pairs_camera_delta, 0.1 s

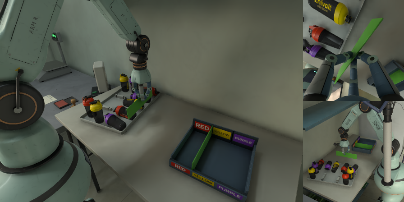R -41 -15 790, 5 85 52, 87 22 -45, 0, tips 0 -10 146, 6 3 146, -5 3 146. Base. Camera 516, -5 -86 -51

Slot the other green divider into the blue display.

position x=+46 y=+19 z=-36 rotation rx=-0.4 ry=+0.5 rz=-0.2 grip=+15 thumb thumb_x=+0 thumb_y=+18 thumb_z=-11 index index_x=-21 index_y=-13 index_z=-18 middle middle_x=+23 middle_y=-14 middle_z=-17 | base forward=+0 left=+0 turn_left=+0.0
